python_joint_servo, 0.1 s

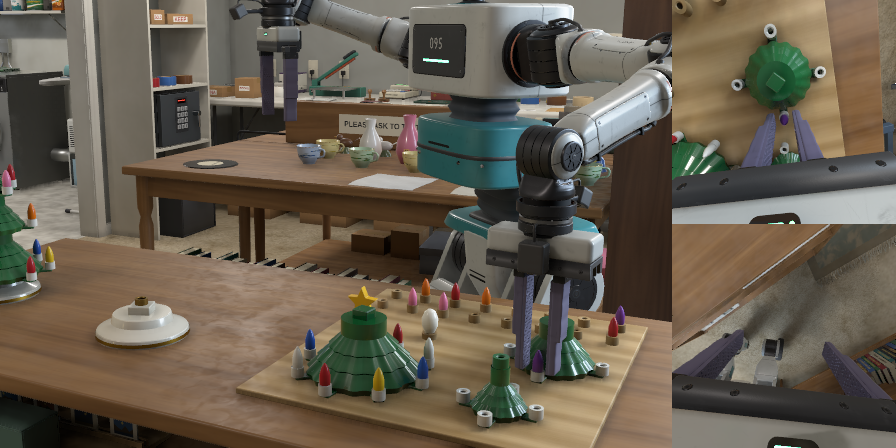R joints 114 44 -93 109 -69 97 -114, 404 -176 1032, 0 0 -100, 0 -100 0, 128. L joints 78 90 -96 77 -86 73 21, 345 635 798, 0 0 -100, -56 83 0, 28. Torso joints 327. Base. Camera 955 1465 1203, -37 -90 -23, -92 38 0
right.servo_j([1.992, 0.762, -1.629, 1.906, -1.205, 1.689, -1.983])
right.gripper.move(0.128)
left.servo_j([1.356, 1.566, -1.670, 1.347, -1.498, 1.266, 0.365])
left.gripper.move(0.028)
torso.move(0.327)
base.move(0.000, 0.000, 0.000)

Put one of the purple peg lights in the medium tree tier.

left.servo_j([1.359, 1.568, -1.666, 1.349, -1.501, 1.273, 0.366])
